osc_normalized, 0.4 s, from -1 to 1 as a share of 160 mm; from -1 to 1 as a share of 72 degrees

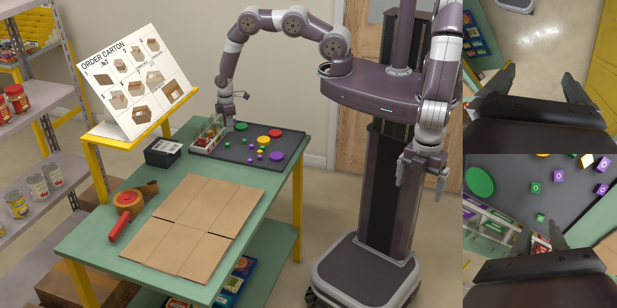R 244 -582 107, 0 1 -100, 45 89 0, 37. L 399 302 303, 0 0 -100, 0 100 0, 94. Base. Camera 1380 639 1080, -57 -61 -56, -69 72 -8

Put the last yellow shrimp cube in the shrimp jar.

[-0.132, 0.520, -0.187, 0.002, 0.001, 0.410, 0.22, 0.000, 0.000, 0.000, 0.000, 0.000, 0.000, -1.00, 0.000, 0.000, 0.000]
